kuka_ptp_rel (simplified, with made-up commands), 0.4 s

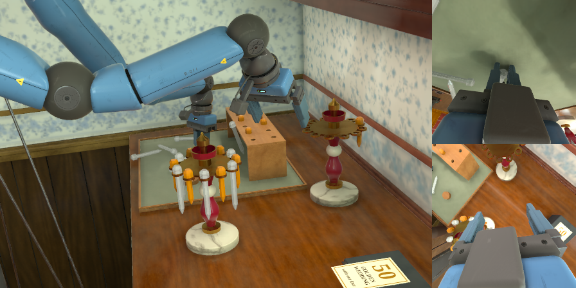R joints -34 52 54 24 -84 -46, 615 254 301, 8 54 -84, 99 -14 0, 94. L joints 73 28 54 -1 -90 -8, 221 682 24, -5 -12 -99, 90 -43 1, 20. Torso joints 781. Base. Camera 897 -709 637, -38 85 -36, 92 38 -8

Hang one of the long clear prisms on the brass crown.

R: PTP_REL {A1 0.02, A2 -0.03, A3 0.06, A4 0.02, A5 -0.03, A6 -0.01}
L: PTP_REL {A1 -0.36, A2 -1.47, A3 5.58, A4 0.19, A5 -3.39, A6 -0.18}
L: GRIP(7.5)
